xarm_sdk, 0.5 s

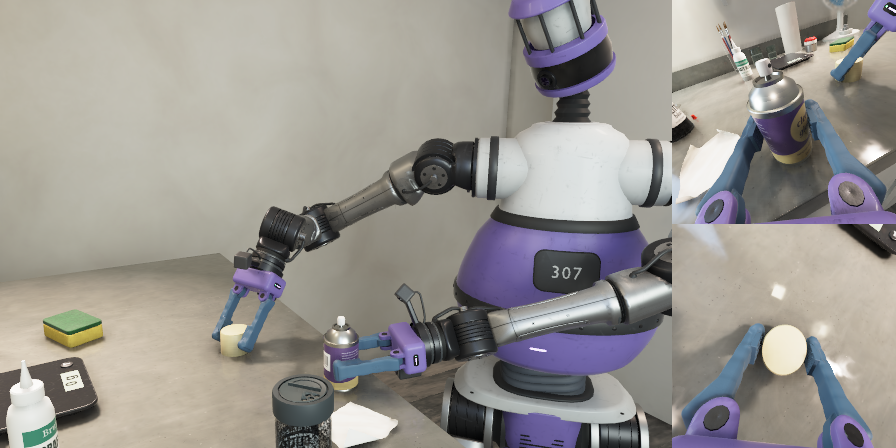R 441 -553 26, 57 -22 -79, -36 -93 0, 48. L 498 -349 40, 44 -89 -10, -90 -45 0, 48. Camera 1211 -152 415, -94 -27 -22, -27 96 0
right.set_servo_cartesian([441.0, -552.9, 25.9, -179.8, -37.7, -21.1])
right.set_gripper_position(410)
left.set_servo_cartesian([497.8, -349.4, 40.3, 179.3, -84.0, -62.9])
left.set_gripper_position(409)

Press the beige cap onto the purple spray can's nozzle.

right.set_servo_cartesian([444.0, -542.7, 61.3, -179.8, -37.8, -21.1])
right.set_gripper_position(396)
left.set_servo_cartesian([497.9, -349.3, 39.4, 178.1, -84.0, -61.7])
left.set_gripper_position(330)
